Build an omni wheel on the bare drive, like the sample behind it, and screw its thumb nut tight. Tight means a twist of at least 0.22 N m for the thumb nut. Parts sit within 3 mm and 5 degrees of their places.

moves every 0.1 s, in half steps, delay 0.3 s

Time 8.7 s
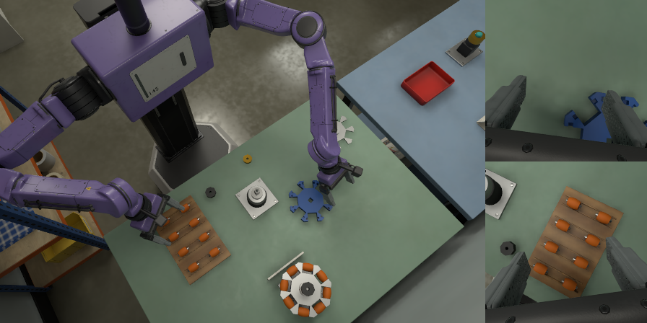C568 R441740296543589486469500405094e334686318 L571772328539585463431500427094e539688422

L441496487500554500500
L420498482500574500500
L402500480502588500500
L398500479502592502500
L411498483500580502500
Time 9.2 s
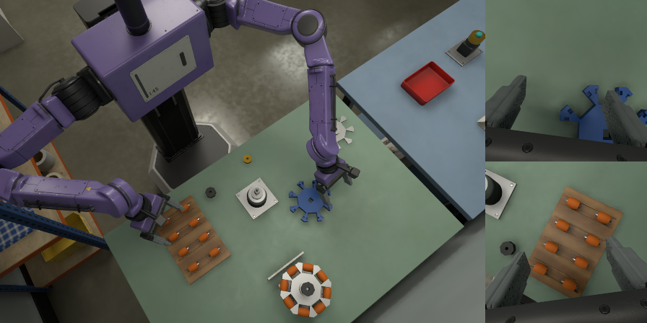C568 R441740296543589486469500405094e334686318 L567772327534585459423500436094e540688424

L433498488500562502500
L459498493498540502500
hold
hold
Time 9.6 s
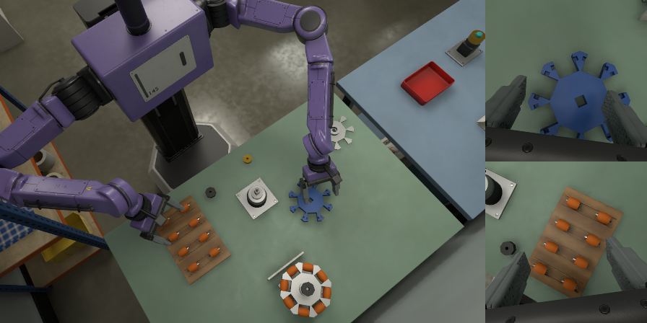C568 R441740296543589486469500405094e334686318 L552772323511585449402500479094e541689427

L498500500500502500500
hold
hold
hold
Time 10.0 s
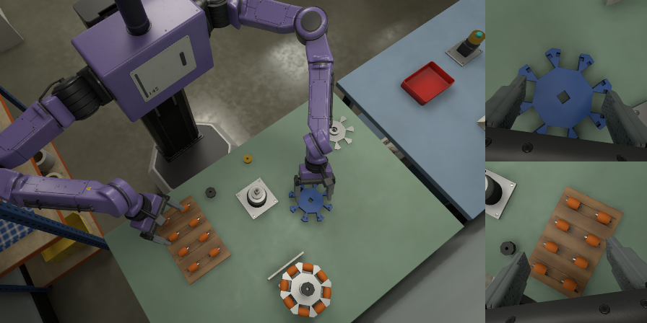C568 R441740296543589486469500405094e334686318 L547772323502585447400500496094e541691428

L500508500
L500518500
L500536500
L500550500
L498550500
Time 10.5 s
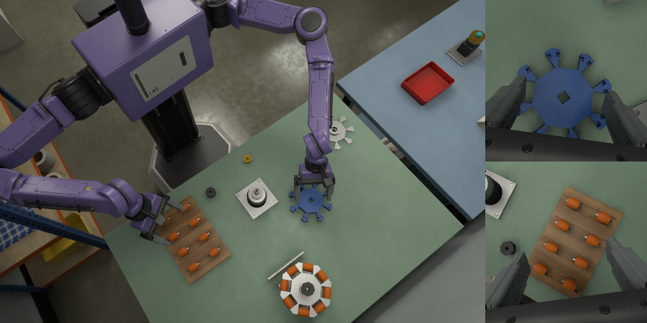C568 R441740296543589486469500405094e334686318 L547772322502585447400500496094e541691428

L500540500
L500522500
hold
hold
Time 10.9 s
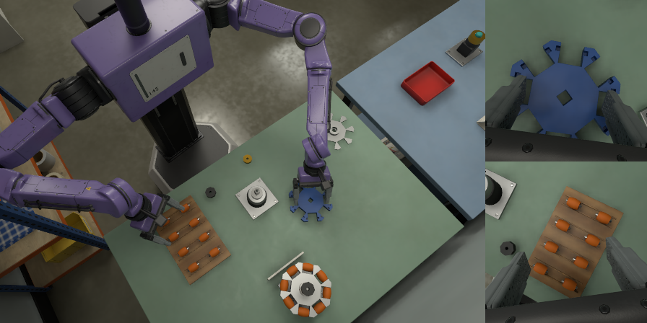C568 R441740296543589486469500405094e334686318 L546779322502585447400500496094e541694426

L500502500500500500476
hold
hold
hold
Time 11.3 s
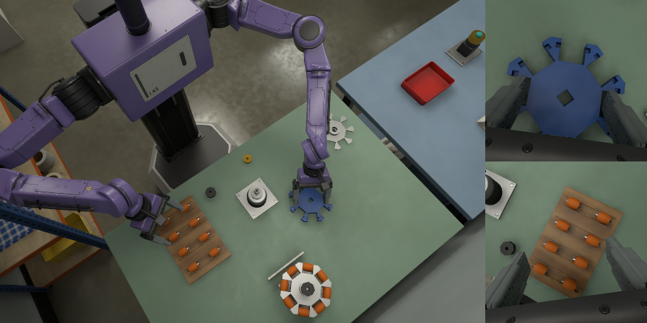C568 R441740296543589486469500405094e334686318 L546781322502585447400500496094e541696426

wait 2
L500478500
L496454501
L480410502500502500500
L455380505500506500500
L425362505500510500500
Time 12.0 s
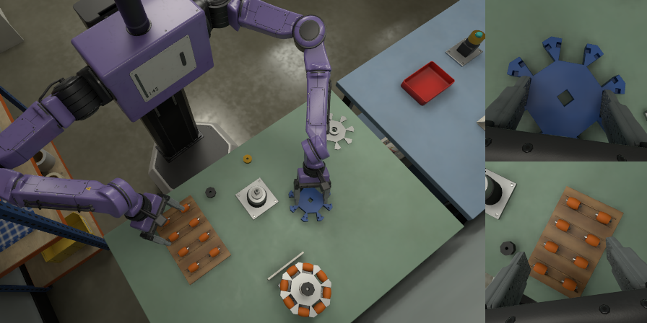C568 R441740296543589486469500405094e334686318 L546780322502585448400500496085e541696426

L398364508500514500500
L376374509500516500500
L362388511500520500500
L349424512502520500500
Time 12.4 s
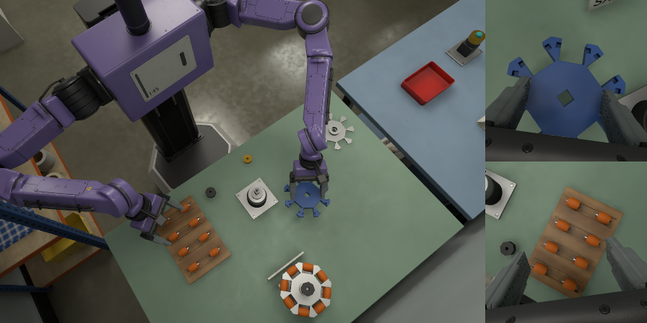C568 R441740296543589486469500405094e334686318 L539762323501585447400500499085e542686429

L345464513502522500500
L364506511502518500500
L396528507500514500500
R500500500 L437528504500510502500
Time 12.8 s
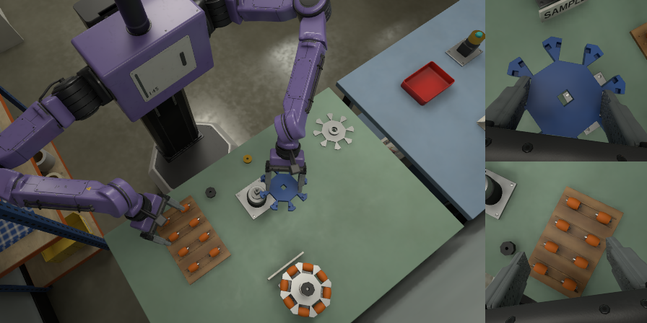C568 R441740296543589486469500405094e334686317 L517746324496585448400500509085e540675431

hold
hold
L496500503
hold
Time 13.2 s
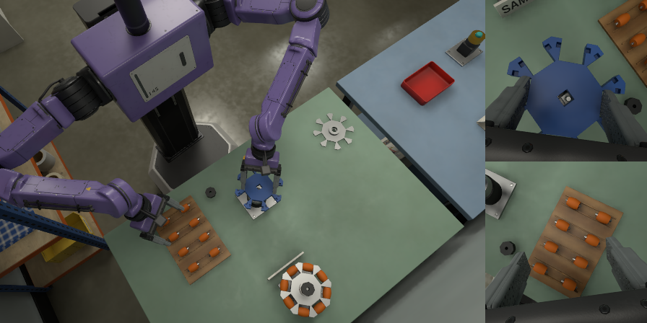C568 R441740296543589486469500405094e334686318 L501749325492585448401500517085e538674426

hold
L500504500
L500512500
L498524502
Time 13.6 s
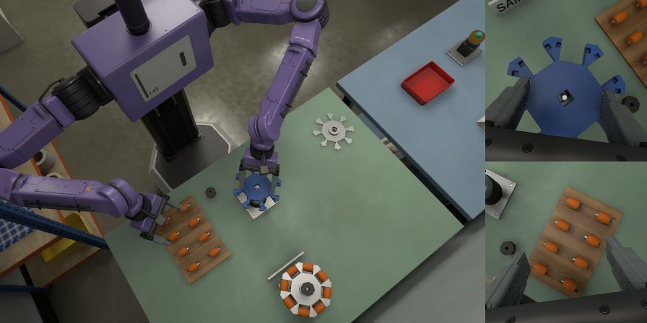C568 R441740296543589486469500405094e334686318 L501750326491585448402500518085e538674426

L498534502
L498542502
L500546502
L500546500
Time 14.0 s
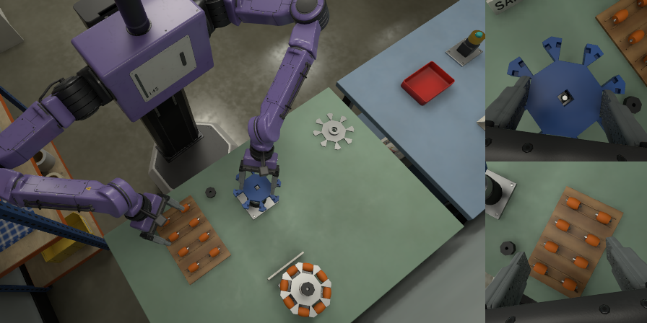C568 R441740296543589486469500405094e334686318 L500752325491585448402500518085e538675426

L500546500
L498538502
L500530500500498500510
hold
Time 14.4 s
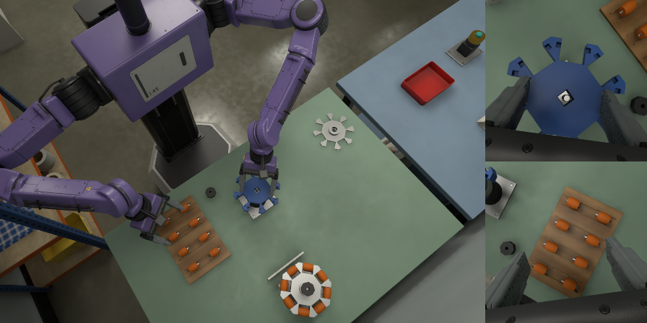C568 R441740296543589486469500405094e334686318 L500759326491585448402500518085e538678424

hold
hold
hold
R489518505502512502490 L500482500
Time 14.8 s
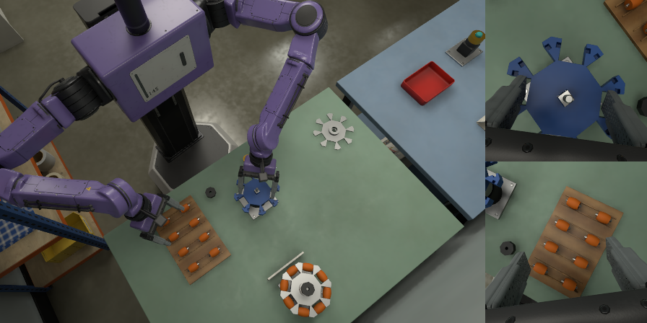C568 R441740296543589486469500405094e334686318 L500764325491585448401500517094e538681422

R477540509501526504467 L502464502
R455576521503548506500 L513452512500498500500
R440602529505566509479 L529454526500492500494
R431622536507576509500 L558470550500484500500
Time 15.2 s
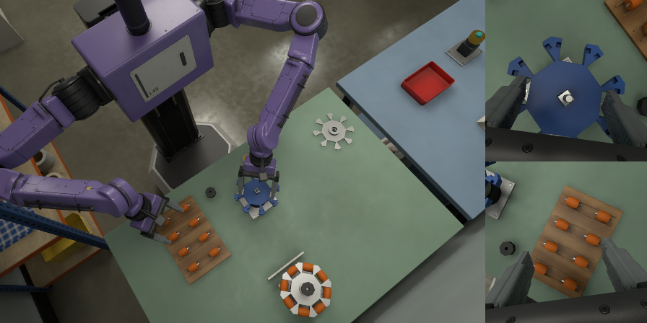C568 R440741296542590485466500406069e334687318 L500763325491585448401500517094e538680422

R431626536507576509495 L586484571502476500495
R446610530505560507500 L608496588502470500500
R463584520503540504500 L617498595502468500495
R480550512501522504500 L621500600502466500500
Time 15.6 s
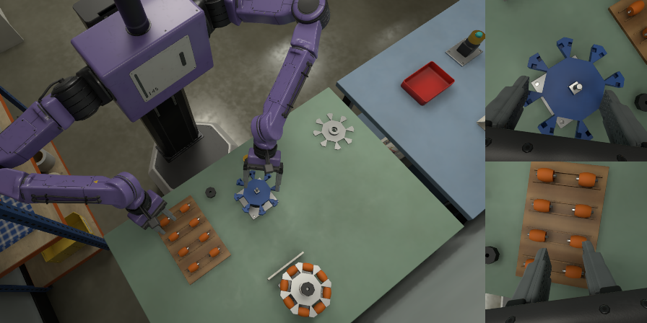C568 R431757300531592475436501423035e332691319 L506756330494585448401500512083e539677428

L622502602502466500496
L622502602502466500500
L622502602502466500495
L622502602502466500500
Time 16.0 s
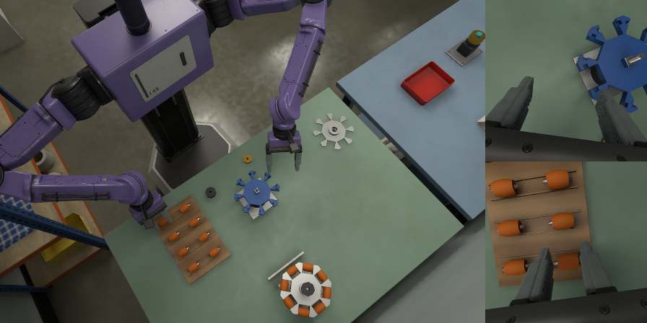C568 R425770303522593471420500439035e333693318 L524756345503586448400500494074e544676446

L622502602502464500495
L624502602502464500500
L624502602502464500496
L622504604504466500500
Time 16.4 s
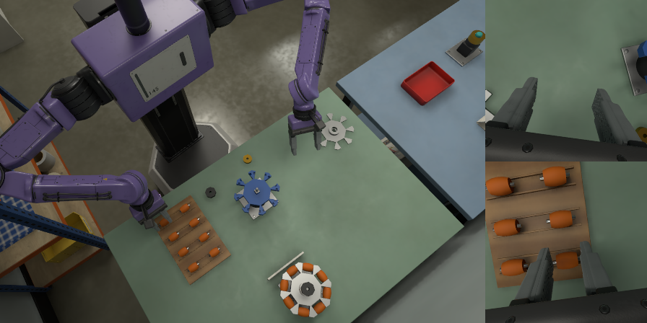C568 R424771303521593471420500440035e333692318 L544756361512586450403499476064e544680465

R500500500 L617510599504468500500
L599520583504472500500
L575528564502478498500
L546524538
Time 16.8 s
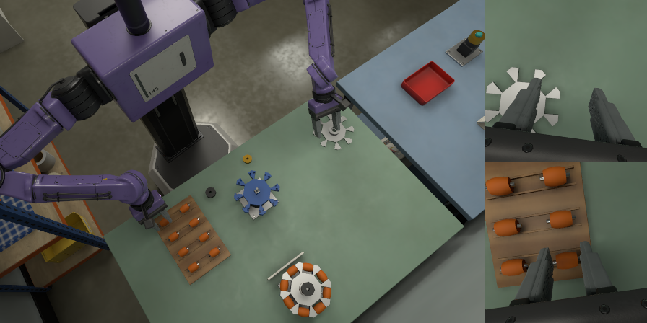C568 R424771303521593471420500440035e333692318 L563756378521586454409499458060e540686482

L524514519500494498497
L507506507500498500497
hold
hold
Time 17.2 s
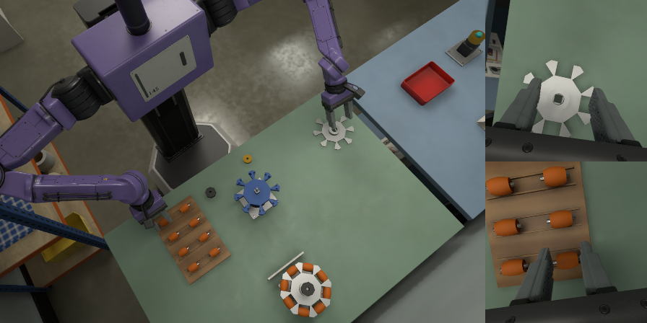C568 R424771303521593471420500440035e333692318 L575760387526586457415500448060e537691489

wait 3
R500502500
R502506502
R502518502
R501528504
R502532502
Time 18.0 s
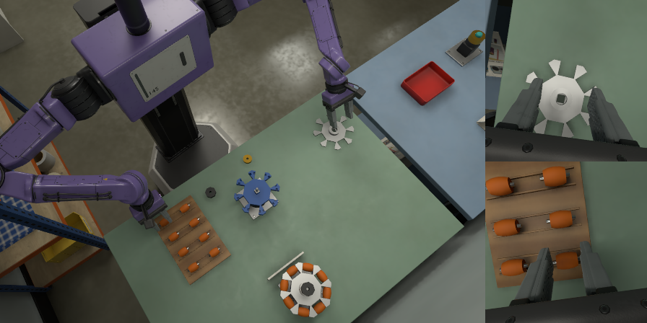C568 R424771303521593471420500440035e333692318 L575760388526587457415500448057e537691489

R502530502
hold
R500510500
hold
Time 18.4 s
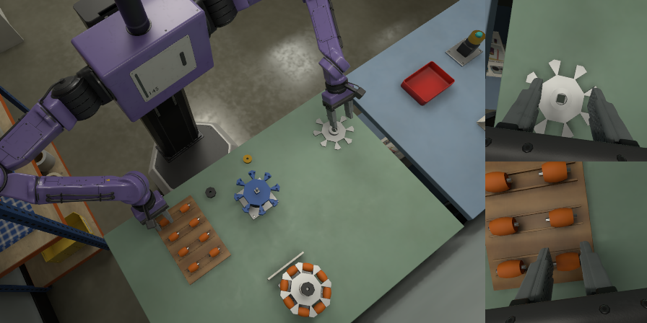C568 R425775304521593471420500440035e335692316 L575760388526587457415500448057e537691489

R500502500500500500483
hold
hold
hold
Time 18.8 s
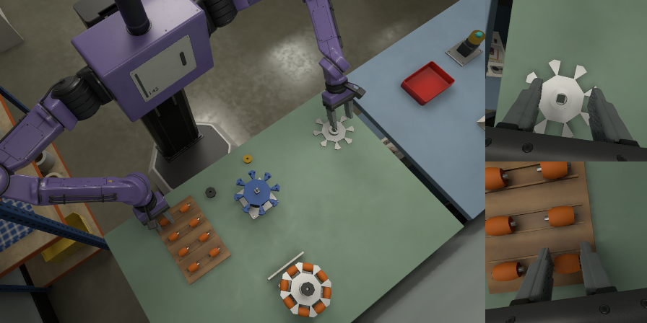C568 R425777304521593471420500440035e337691315 L575760388526586457415500448057e537691489

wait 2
R517484506500494498500
R536462515500488498500
R568430524499478496500
R591406533497470496500
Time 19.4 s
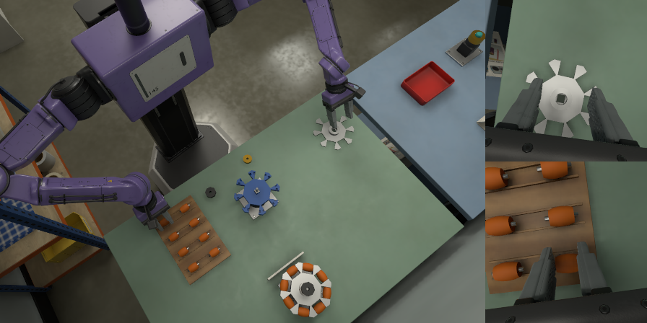C568 R425777304521593471420500440029e337691315 L575760388526587457415500448057e537691489

R608396542497464494500e570446468
R619398547497458494500e583442468
R631420552497454492500
R640444556495452491500 L500500500
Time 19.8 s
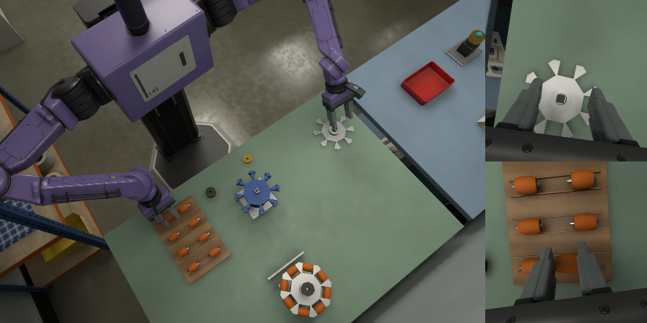C568 R433768307526593472426501433029e342687312 L575760388526587457415500448057e537691489

R646470558495450491500
R650486561495448491500
R650496561497448490500
R642504558497450490500
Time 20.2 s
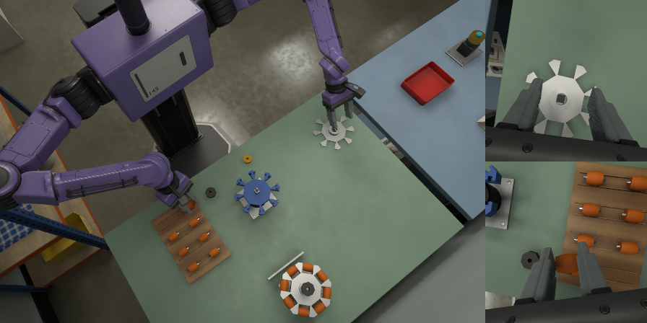C568 R453754315534591477444501417029e357678307 L575760388526587457415500448057e537691489

R619516549497458490500
R588524537497468492500
R554522523
hold
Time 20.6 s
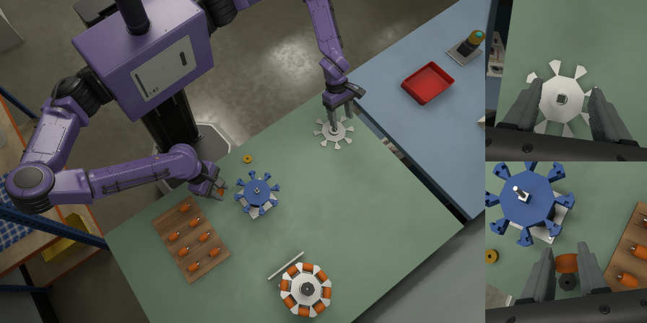C568 R477753324543589486469500405029e379674305 L575760388526587457415500448057e537691489

R508508503500496498500
hold
hold
hold
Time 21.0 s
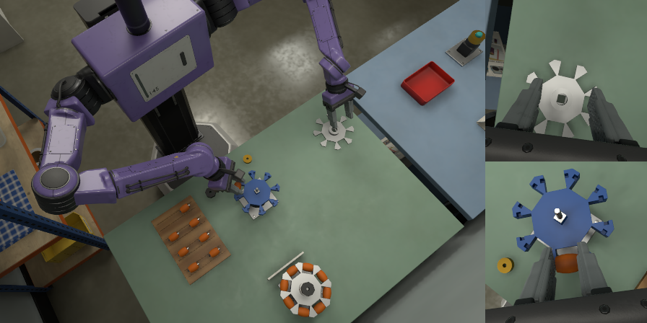C568 R488756329548588491482500402029e389677305 L575760388526587457415500448057e537691489

R500502500500498500500
R500506500500494500500
R500510500
R500514500500494500500
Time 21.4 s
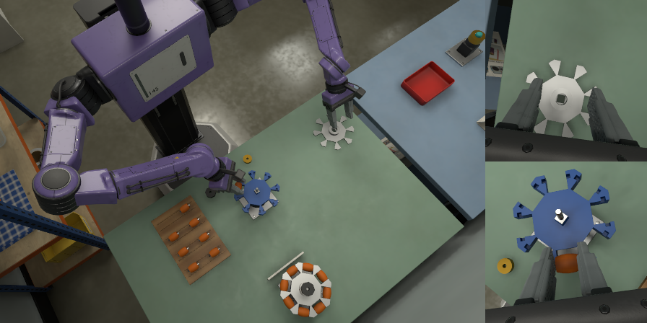C568 R488756329548587492483500401029e389677305 L575760388526587457415500448057e537691489

R500514500
R500514500
R500514500
R500514500
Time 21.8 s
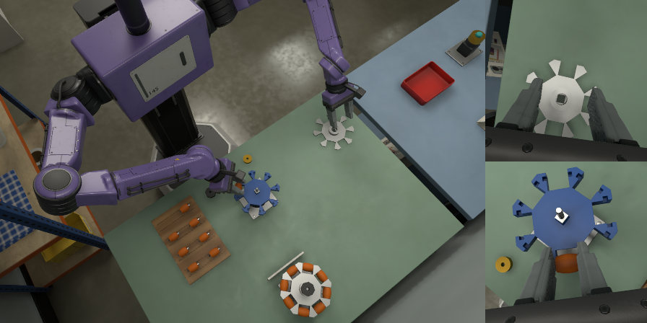C568 R488758329548587493486500401029e389678305 L575760388526587457415500448057e537691489

R500512500500500500510
R500508500500500500506
hold
hold
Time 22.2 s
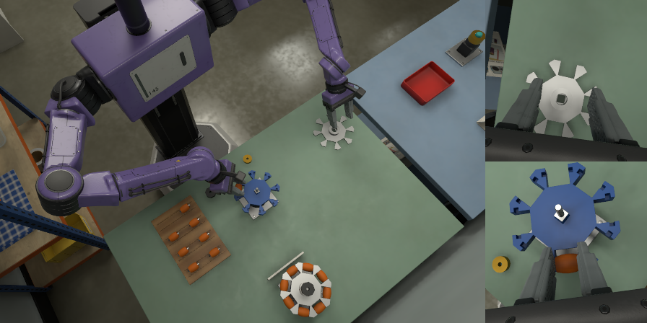C568 R488760329548587494487500401029e390679304 L575760388526587457415500448057e537691489

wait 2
R500482500
R498466498500502500500
R490460485500506500500
R478466465500514500500
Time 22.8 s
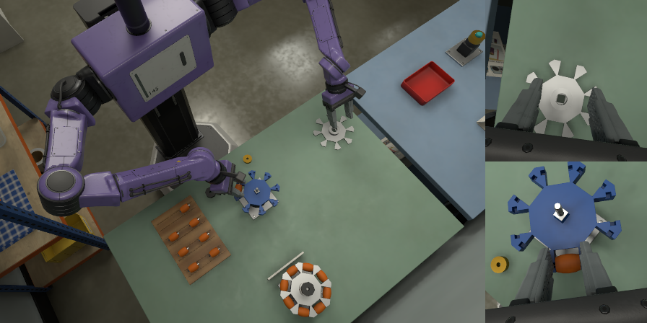C568 R488761329548587494487500401035e390679304 L575760388526587457415500448057e537691489

R456480430500526500500
R438488398500538500500
R425496374500546500500
R418498365498550500500
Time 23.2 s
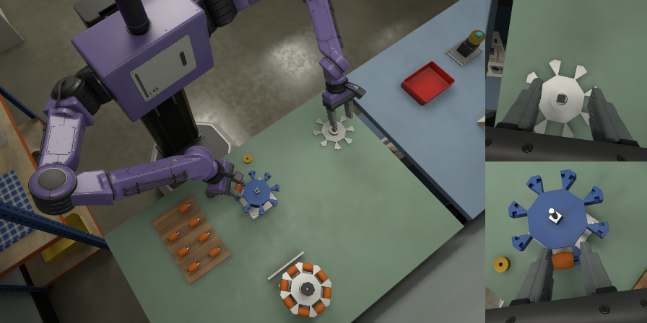C568 R486756326548587491482500402035e387677305 L575760388526587457415500448057e537691489

R414500362498552500500
R413502360498554500500
R415516360498554500500
R414534362498552500500
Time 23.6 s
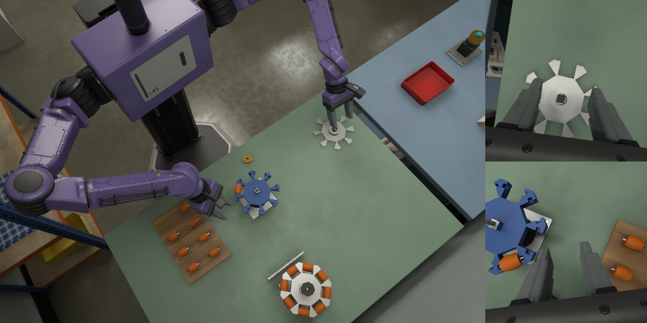C568 R475755307545587480459500409035e375677304 L575760388526587457415500448057e537691489

R416560367498550500500
R421576375498546500500
R434576397498538500500
R449564423498530500500
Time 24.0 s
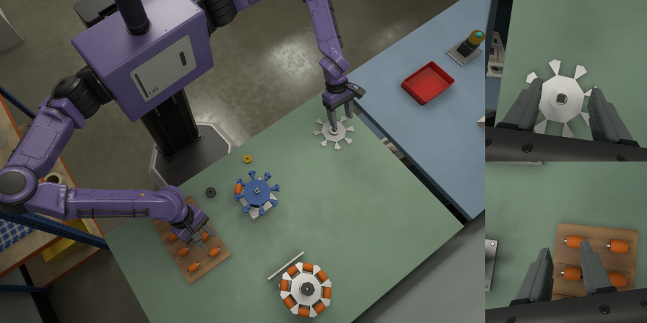C568 R462757284537587467434500424035e363679305 L575760388526586457415500448057e537691489

R469540454
R483520478500510500500
hold
R498502498
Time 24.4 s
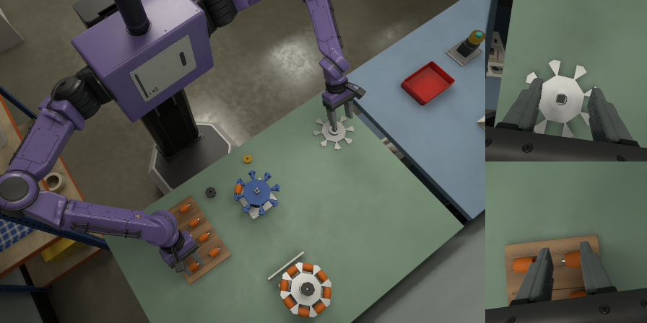C568 R452769268530587460420500440035e361684305 L575760388526587457415500448057e537691489

hold
hold
R502502502
R503504504500502500500
R503516504
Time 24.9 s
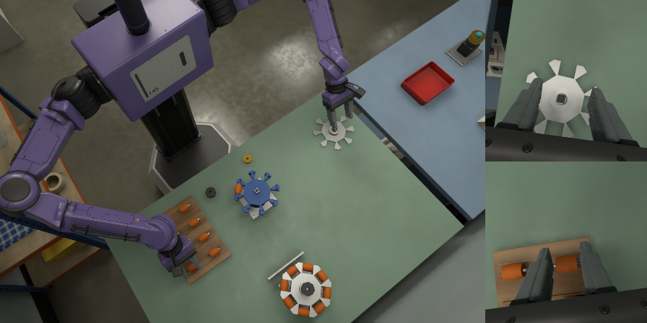C568 R450771267529587459419500442035e361686305 L575760388526587457415500448057e537691489

R503528504
R502534502
R502530502
R500520502
R500510502
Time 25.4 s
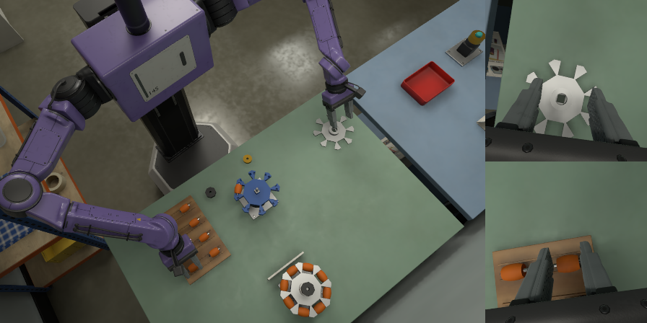C568 R451772267529587459418500442035e362686304 L575760388526587457415500448057e537691489

hold
R500502500500500500483
hold
hold
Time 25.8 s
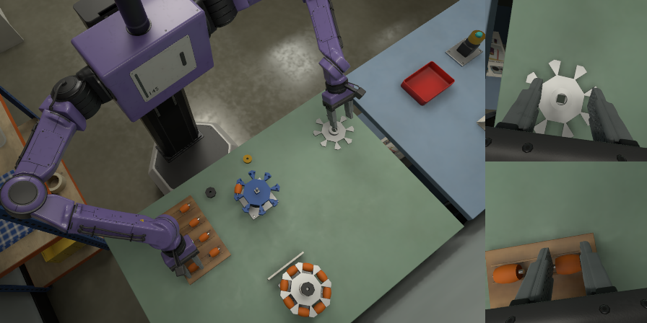C568 R451776267529587459418500443035e363688304 L575760388526587457415500448057e537691489

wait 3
R515482512500496500500
R533460526500490500500
R559428546498482498500e514478500
R577404564498474498500
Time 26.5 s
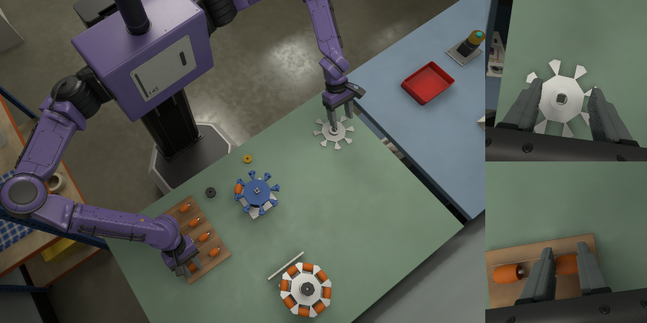C568 R451776267529587459418500443029e363688304 L575760388526587457415500448057e537691489

R590388574498470498500
R593384576500468500500
R599388581500468500500
R602398585500466498500
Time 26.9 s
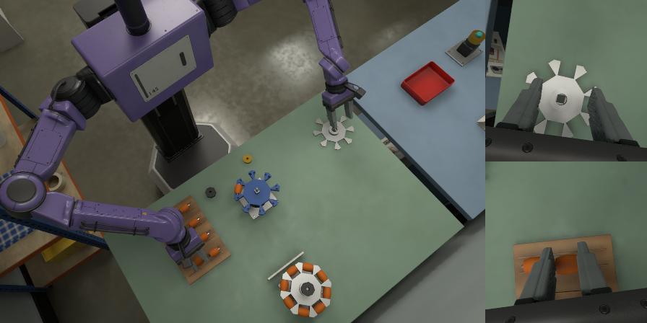C568 R458767273533586461423500436029e365684304 L575760388526587457415500448057e537691489

R609424592500464498500
R617450597498460498500
R622476602498458498500
R626490604498458498500
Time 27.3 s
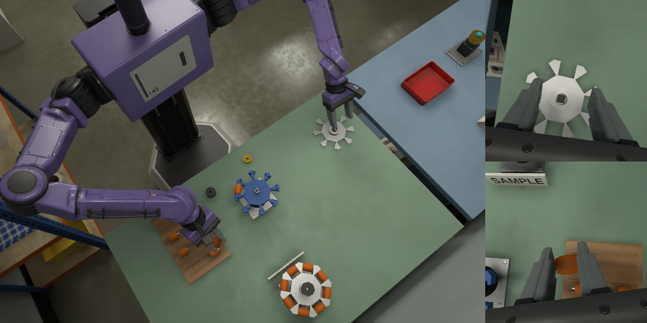C568 R474750286539586467435500424029e372677304 L575760388526587457415500448057e537691489

R626498604500458496500
R624500604500458496500
R618504601500460496500
R608514592499464496500
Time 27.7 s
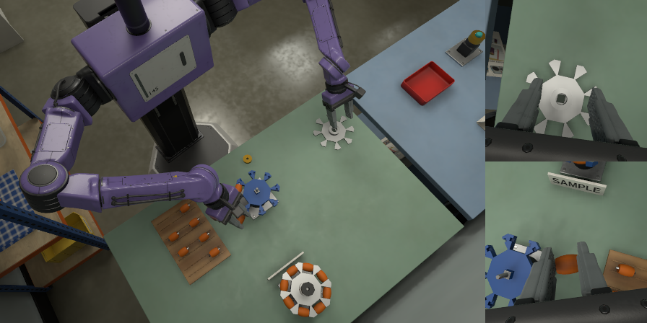C568 R493743302546585476454499411029e387673305 L575760388526587457415500448057e537691489

R582538571499472496500
R555564545500482498500
R528570522500490498500
R511562507
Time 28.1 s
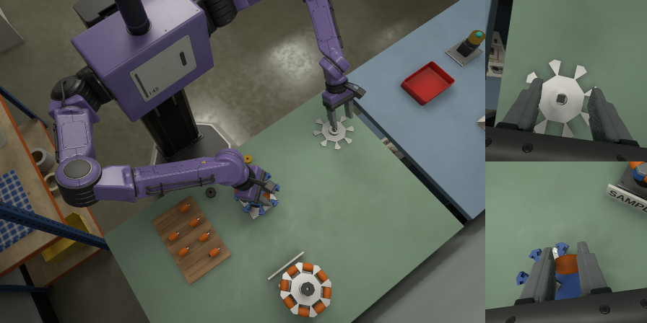C568 R512744318551585486474500403029e404675309 L575760388526587457415500448057e537691489

R502540500
hold
hold
hold
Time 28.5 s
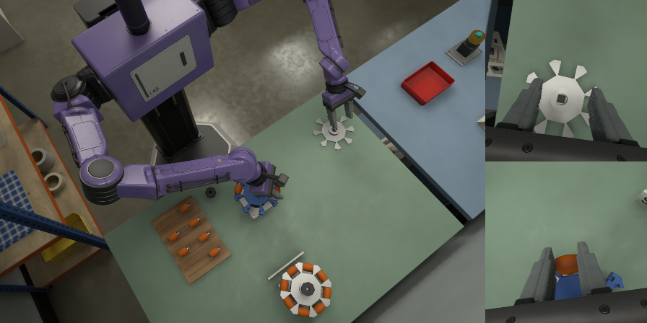C568 R519754324553584491482500402029e412681311 L575760388526587457415500448057e537691489

hold
hold
hold
hold
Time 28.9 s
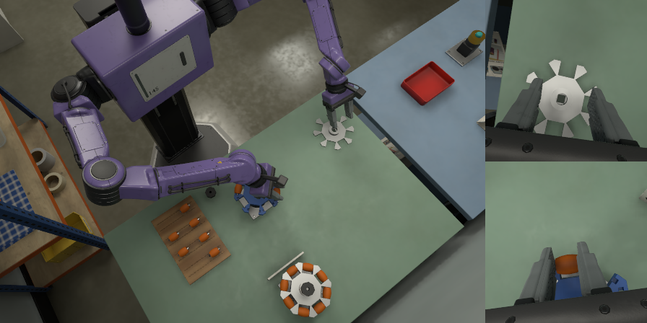C568 R519756324553584491483500402029e412683311 L575760388526587457415500448057e537691489

R498500500
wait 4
R500504500
R500508500500498500500
R500512500
R500514500
R500514500
